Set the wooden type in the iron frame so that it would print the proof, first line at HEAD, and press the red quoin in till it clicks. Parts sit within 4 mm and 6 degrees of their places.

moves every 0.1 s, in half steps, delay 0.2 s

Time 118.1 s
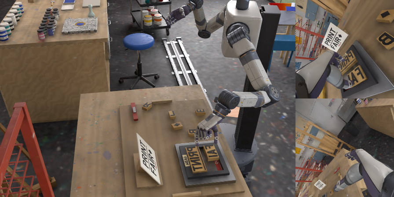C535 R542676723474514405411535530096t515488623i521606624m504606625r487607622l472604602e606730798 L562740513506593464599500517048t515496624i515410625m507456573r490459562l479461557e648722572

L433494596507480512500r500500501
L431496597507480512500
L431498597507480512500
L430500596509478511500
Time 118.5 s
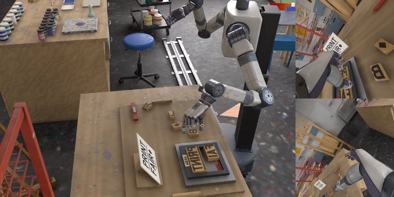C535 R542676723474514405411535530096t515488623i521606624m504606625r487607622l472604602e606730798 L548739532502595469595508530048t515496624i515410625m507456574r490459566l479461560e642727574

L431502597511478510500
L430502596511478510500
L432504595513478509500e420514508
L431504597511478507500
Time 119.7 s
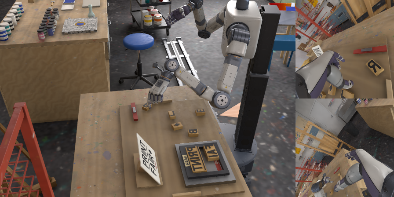C535 R542676723474514405411535530096t515488623i521606624m504606625r487607622l472604602e605730798 L505742590499600492569506572048t515496624i515410625m507456574r490460566l479461560e593739589

L458530557509488499500
L474528538
L489518516502498499500
hold
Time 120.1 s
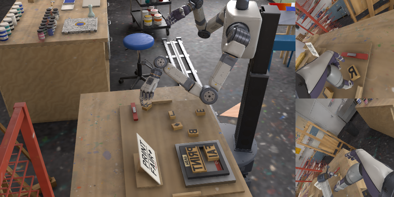C535 R542676723474514405411535530096t515488623i521606624m504606625r487607622l472604602e605730798 L495748605500600499560500580048t515496624i515410625m507456574r490460566l479461560e580740603

L500500500
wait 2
L500510500t500494500i500505500
L500522500
L500528500t500495500i500505500
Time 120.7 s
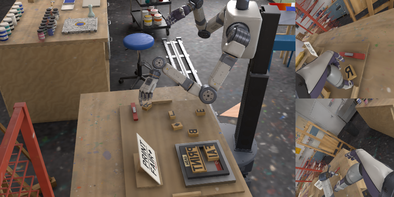C535 R542676723474514405411535530096t515488623i521606624m504606625r487607622l472604602e605730798 L494749606500600500560500580048t515496624i515410625m507456574r490460566l479461560e579740605

L499528498501500502500t500495500i500505500
L499526498t500496500i500505500
L502522499t500496500i500505500
L500512500t500496500i500505500
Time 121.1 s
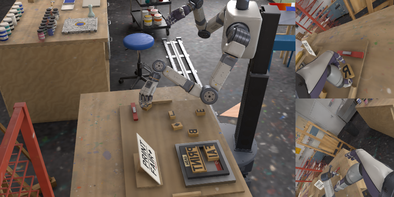C535 R542676723474514405411535530096t515488623i521606624m504606625r487607622l472604602e605730798 L494755606500600500560500580037t515489624i515418625m507456574r490460566l479461560e581742606

Li500505500
Lt500496500i500505500
Lt500499500i500502500
Lt501494499i501506499m500500499r500500499l500500499
L502490499t501490499i501510498m500500497r500500497l500500497
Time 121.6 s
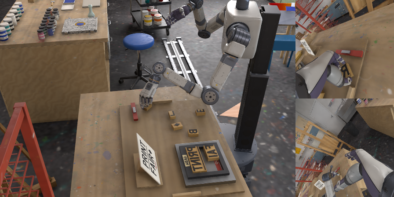C535 R542676723474514405411535530096t515488623i521606624m504606625r487607622l472604602e605730798 L494757606500600500560500580031t515485624i515423626m507456574r490460566l479461560e583743606

L502474499t501489499i501511498
L507450489500502500500t501487499i501512499m500500497r500500497l501500497
L516432476500504500500m500500497r500500497l501499498
L531428452500508500500i501512498m500500497l501499498e504480453
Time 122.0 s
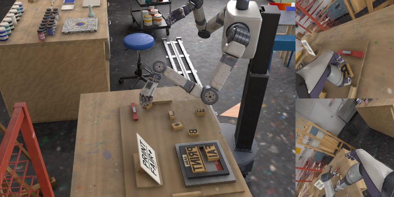C535 R542676723474514405411535530096t515488623i521606624m504606625r487607622l472604602e605730798 L494754606500600500560500580030t515485624i515424625m507456571r490460563l479461557e582742606

L546438431500514500500m500500497r500500497l500500498
L560456411499518498500
L563470404500520500500t500488498m500500497r500499497l500500498
L563480401500520500500
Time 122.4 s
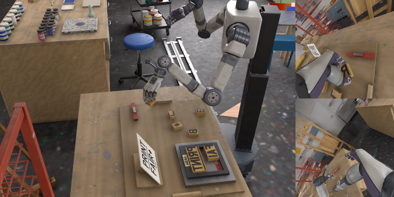C535 R542676723474514405411535530096t515488623i521606624m504606625r487607622l472604602e605730798 L501741596499600500566500575029t515484625i515424625m507456567r490460560l479460554e583739598

L564486403500520500500m500500497l500499498
L566490402499520498500m500499498r499499498
L566494402500520500500
L565496400500520500500
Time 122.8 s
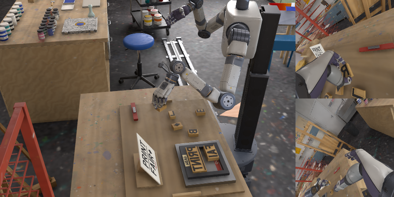C535 R542676723474514405411535530096t515488623i521606624m504606625r487607622l472604602e605730798 L514737576500600500576500565029t515484624i515425625m507456564r490459557l479460552e598738585

L564498403500520500500r500499499l500499499
L564498403499520498500
L563500401499520498500
L565502400500522500500
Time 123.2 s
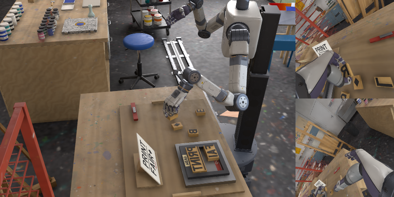C535 R542676723474514405411535530096t515488623i521606624m504606625r487607622l472604602e605730798 L528736557500600500584500554030t515484624i515425625m507455563r490458556l478459551e613736580

L563504401500522500500
L566506402500522500500
L566506402498520501500
L566508402498520501500
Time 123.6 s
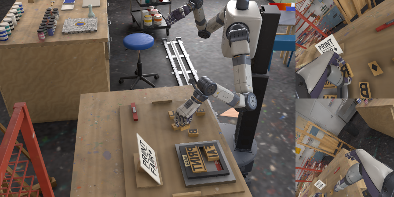C535 R542676723474514405411535530096t515488623i521606624m504606625r487607622l472604602e605730798 L541737537500600501591500541030t515484624i515425625m507455563r490457556l478458551e623734577

L564508403499522498500
L564512403499522498500
L563514401500522500500
L562518407498520501500
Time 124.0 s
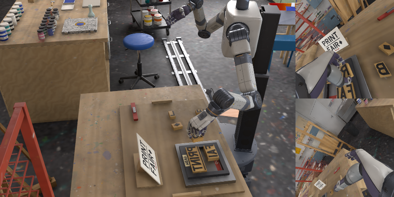C535 R542676723474514405411535530096t515488623i521606624m504606625r487607622l472604602e605730798 L555738518500600501596500526030t515484624i515425625m507455563r490457556l478458551e628730573

L556522413497518499500
L546524431497514499500
L533526451499510498500
L518520472
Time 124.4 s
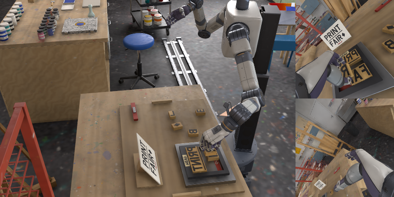C535 R542676723474514405411535530096t515488623i521606624m504606625r487607622l472604602e605730798 L567742500499600500599500513030t515484624i515425625m507455563r490457556l478458551e629722566

L509510487
hold
hold
hold
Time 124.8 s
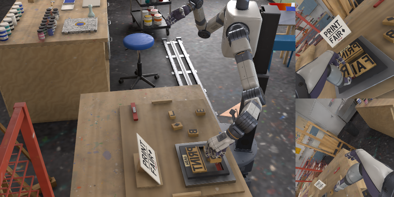C535 R542676723474514405411535530096t515488623i521606624m504606625r487607622l472604602e605730798 L570745494500600500599500510030t515484624i515425625m507455563r490457556l478458551e628718564

L498506501
L498512501
L498518501
L500520500
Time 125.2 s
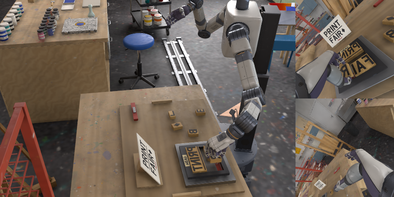C535 R542676723474514405411535530096t515488623i521606624m504606625r487607622l472604602e605730798 L570746495500600500599500510030t515484624i515425625m507455563r490457556l478458551e628718564

L500520500
L500518500
L499514503501500497500
L498510504500502496500
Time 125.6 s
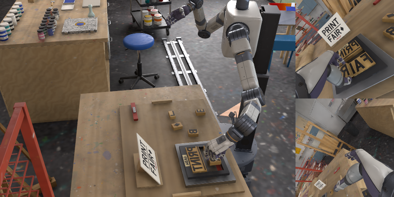C535 R542676723474514405411535530096t515488623i521606624m504606625r487607622l472604602e605730798 L570750495500600500599500510030t515484624i515425625m507455563r490457556l478458551e628719565

L498506504500502493500
L497504502501500494500
L498504501
hold
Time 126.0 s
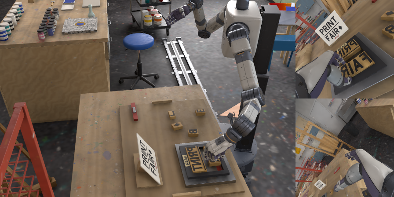C535 R542676723474514405411535530096t515488623i521606624m504606625r487607622l472604602e605730798 L570751495504600500599496509030t514485624i515425625m507455563r490457556l478458551e628720565

hold
L503502501t501494499i500505499
L506502501t501500500i500501500
L508498502t500503500i500498500
L508492502t500505500i501497500
L503480505498500501500t500510500i500489500m500501503r500501502l500501501
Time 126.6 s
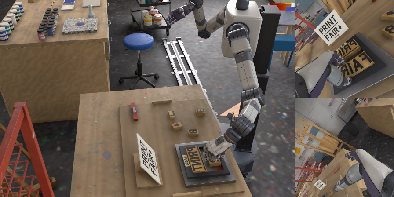C535 R542676723474514405411535530096t515488623i521606624m504606625r487607622l472604602e605730798 L570752495504600501599496510031t514485624i514424625m507455563r490457556l478458551e628719564

L496466509496500500500i501486500m500501506r500502506l501502505
L484460531488498503500t501506500i500490500m500500506r500501505l500501504
L473464555478496507500i500497500m500500506r500501503l501502504
L464474579472496508500i500501500m500500505r500500502l501501504
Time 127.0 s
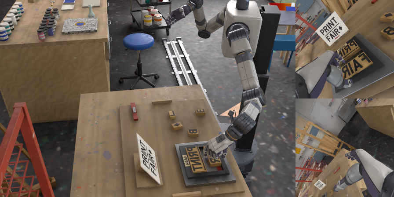C535 R542676723474514405411535530096t515488623i521606624m504606625r487607622l472604602e605730798 L571748496504600499599496510045t514494624i515413625m507456566r490459558l478459552e629720565

L457482590469494510500r500500502l501501504
L453492598470494509500m500500502r500500502
L448498601470494509500r500500502
L447500604474494507500r500500502
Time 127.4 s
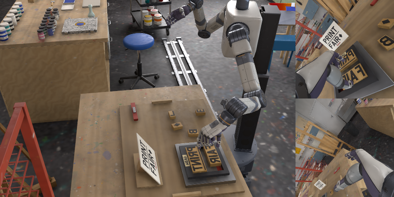C535 R542676723474514405411535530096t515488623i521606624m504606625r487607622l472604602e605730798 L564742509500598482599503513048t515496624i515410625m507456573r490459562l479461558e635730574

L445502605479492504500r500500502l500500501
L445504605483492499500
L444508603488490496500r500500501e471528537
L443512602493490493500
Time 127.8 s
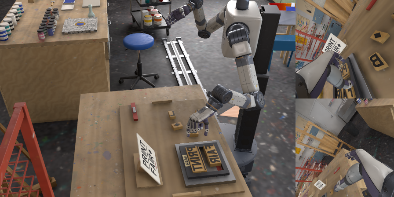C535 R542676723474514405411535530096t515488623i521606624m504606625r487607622l472604602e605730798 L553742529497593464598510517048t515496624i515410625m507456574r490459565l479461559e637740587

L442514600497490492500
L447520592503490489500
L454524581504490488500
L466526559505494490500
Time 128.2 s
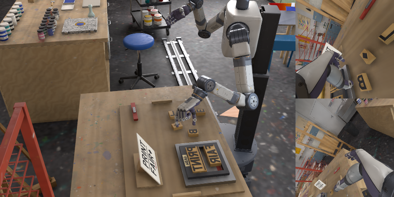C535 R542676723474514405411535530096t515488623i521606624m504606625r487607622l472604602e606729798 L542744549504591458597507523048t515496624i515410625m507456574r490459566l479461560e630745592

L478526537503496493500
L492518517502498496500
hold
L500500500
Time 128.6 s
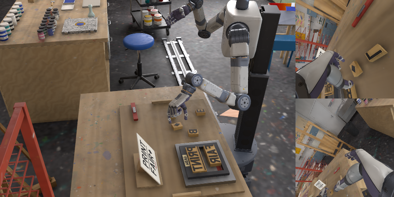C535 R542676723474514405411535530096t515488623i521606624m504606625r487607622l472604602e606729798 L535749562512591460596500528048t515496624i515410625m507456574r490459566l479461560e621747595

hold
hold
L499510498t500494500i500505500
L499520498
L499528498t500494500i500505500
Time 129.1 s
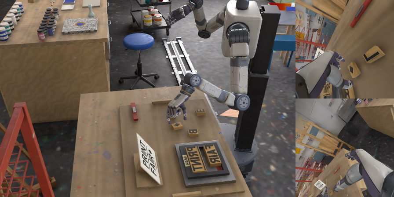C535 R542676723474514405411535530096t515488623i521606624m504606625r487607622l472604602e606730798 L534750562513591461596499529048t515496624i515410625m507456574r490459566l479461560e621747595

L500528500t500495500i500505500
L500526500t500495500i500505500
L500522500i500505500
Lt500496500i500505500
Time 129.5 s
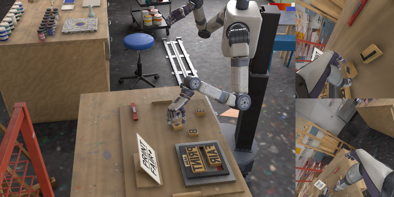C535 R542676723474514405411535530096t515488623i521606624m504606625r487607622l472604602e606730798 L534755562513591461596499529037t515489624i515417625m507456574r490459566l479461560e623748597

Li500505500
Lt500496500i500505500
L500500500t500498500i500502500
Lt501494499i501506499m500500499r500500499l500499498
L502492499t501489499i501510499m500500497r500500497l501500497
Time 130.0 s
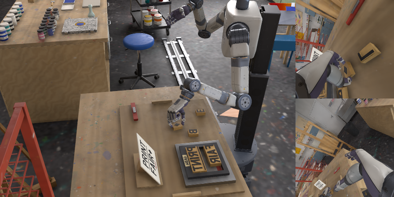C535 R542676723474514405411535530096t515488623i521606624m504606625r487607622l472604602e606730798 L534757562513591461596499529031t515485624i515423626m507456574r490459566l479461560e624748598

L501476497t501489499i501511499l501500497
L505452490t501488499i501512498m500500497r500500497l501499497
L511434476500502500500t501488499m500500497r500500497l501500497
L522432453500504500500m500500497l500500498
L534442427500506500500m500500497r500500497l500500498
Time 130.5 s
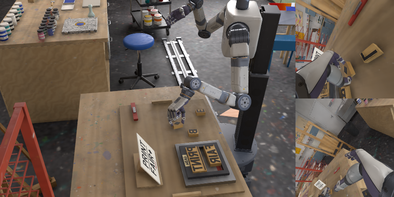C535 R542676723474514405411535530096t515488623i521606624m504606625r487607622l472604602e606730798 L535753561512591461596499529029t515484624i515424626m507456571r490459562l479461556e623747596

L543460407500506500500
L547474398500506500500m500500497r500499497l500499498
L549486397500506500500
L549492397500508500500m500500497l500499498
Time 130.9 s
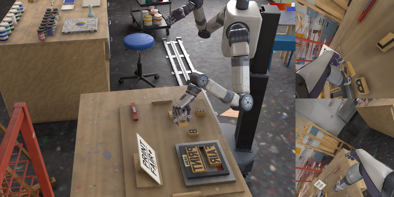C535 R542676723474514405411535530096t515488623i521606624m504606625r487607622l472604602e606730798 L541741548511591460597499525029t515484625i515424625m507456567r490460559l479460554e624743588

L549496397500508500500m500499498r499499499
L549498397500508500500
L549502397500508500500
L549504397498508501500t500487498r500499499l500499500
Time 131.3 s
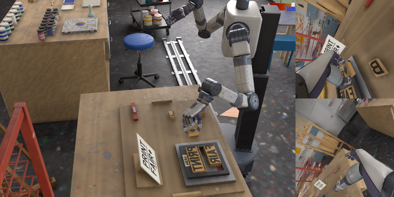C535 R542676723474514405411535530096t515488623i521606624m504606625r487607622l472604602e606730798 L551739528509591460598499520029t515484625i515424625m507456564r490459557l478459551e629738583

L549506397498506501500
L549510397497506499500
L547514402499508498500
L544518409500508500500
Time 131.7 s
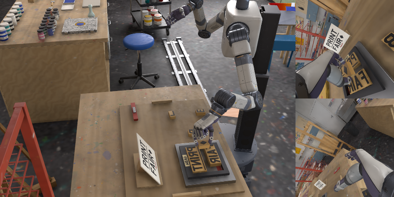C535 R542676723474514405411535530096t515488623i521606624m504606625r487607622l472604602e606730798 L561740507506591460599500515030t515484624i515424625m507455563r490457556l478458551e632733577

L534520427
L525524449498502501500
L514518473
hold
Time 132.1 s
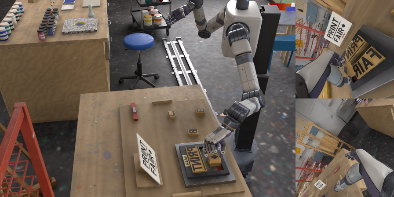C535 R542676723474514405411535530096t515488623i521606624m504606625r487607622l472604602e606730798 L570743489504592460599500510030t515484624i515424625m507455563r490457556l478458551e632727571

L501500497499500498500
hold
hold
L500506500
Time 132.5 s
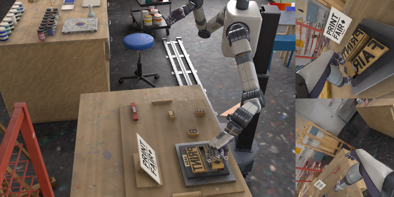C535 R542676723474514405411535530096t515488623i521606624m504606625r487607622l472604602e606730798 L571745485504591459600500510030t515484624i515424625m507455563r490457556l478458551e632726570

L500510500
L501514502
L501512502
L499508503
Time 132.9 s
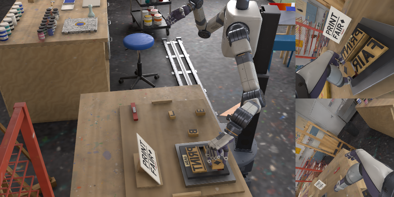C535 R542676723474514405411535530096t515488623i521606624m504606625r487607622l472604602e606730798 L571746485505591459600499510030t515484624i515424625m507455563r490457556l478458551e632726570

L499502506
L499502506
L499504503
L500510500
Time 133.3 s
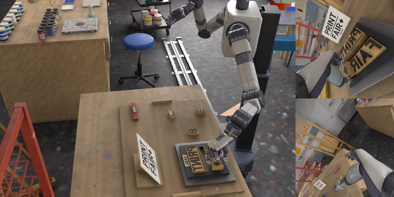C535 R542676723474514405411535530096t515488623i521606624m504606625r487607622l472604602e606730798 L571748486505591459600499510030t515484624i515424625m507455563r490457556l478458551e632727571

L500514500
L500514500501500497500
L497512499500500493500t502488498
L497510499501500490500
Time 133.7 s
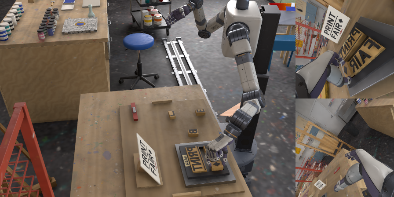C535 R542676723474514405411535530096t515488623i521606624m504606625r487607622l472604602e606730798 L571750486505591459600499510030t514484624i515424625m507455563r490457556l478458551e632728572

L497508499500500493500
L498504501500500496500
hold
L500502500
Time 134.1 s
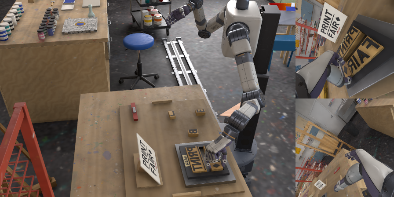C535 R542676723474514405411535530096t515488623i521606624m504606625r487607622l472604602e606729798 L571752486509591460599494510030t515484624i515424625m507455563r490457556l478458551e632727571

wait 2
Lt501494499i501506499
Lt500501500i500501500
L502498499t500502500i500498500
L501492502t500504500i500496500e494502499
L499476503t500505500i500494500m500501503r500501502l500501501
L492462510m500501506r500503503l500500503
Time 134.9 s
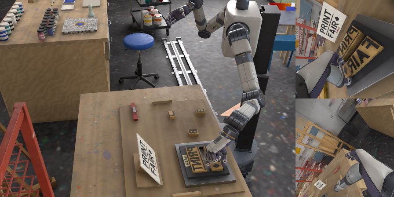C535 R542676723474514405411535530096t515488623i521606624m504606625r487607622l472604602e606730798 L571752486510591460599493510032t514486624i515423625m507455563r490457556l478458551e632726571

L476452529t501502500m500500506r500502506l500501503
L456450554m500500506r500501504l501502506
L434460579501500502500m500501505
L420472595499498503500r500500502l500500503
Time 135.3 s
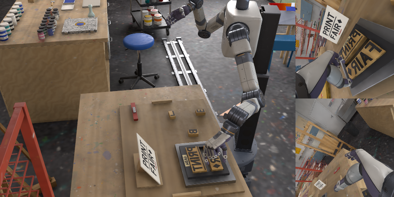C535 R542676723474514405411535530096t515488623i521606624m504606625r487607622l472604602e606730798 L569745488510591459599494510039t515490624i515417625m507456568r490460560l478459554e631726570

L414484603499498503500r500500502l500500502
L414488603499498503500m500500501r500500502
L414494603499498503500r500500502
L414496603r500500502
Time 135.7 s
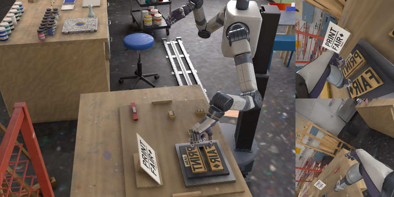C535 R542676723474514405411535530096t515488623i521606624m504606625r487607622l472604602e606730798 L554739506509591459599495511038t516490624i515417625m507457573r490460563l478460558e628729573

L413498606499500503500
L414500603499498503500
L414502603500498504500
L414502603500498504500e438510518
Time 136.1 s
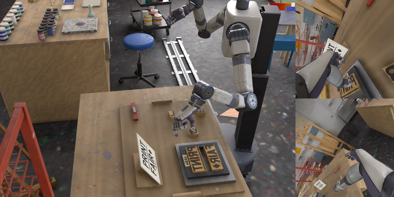C535 R542676723474514405411535530096t515488623i521606624m504606625r487607622l472604602e606730798 L537738526508590458599496512039t516490624i515417625m507457574r490460566l478461559e621732575

L415504605e433510521
L413506606499498503500
L414508603498498504500
L414508603
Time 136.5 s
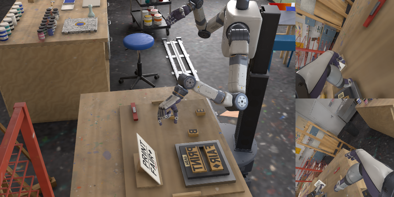C535 R542676723474514405411535530096t515488623i521606624m504606625r487607622l472604602e606730798 L519738547507590458599499513039t516490624i515417625m507457574r490460566l478461559e609734578

L415510605499500503500
L415512605499500503500
L414516603499498503500
L415520602499498503500
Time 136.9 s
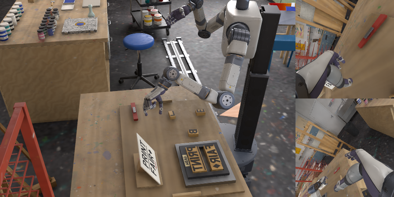C535 R542676723474514405411535530096t515488623i521606624m504606625r487607622l472604602e606730798 L501740568506590457599501515039t516490624i515417625m507457574r490460566l478461559e594735584

L423524593499498503500
L437526580499500503500
L453528557499500503500
L469526538
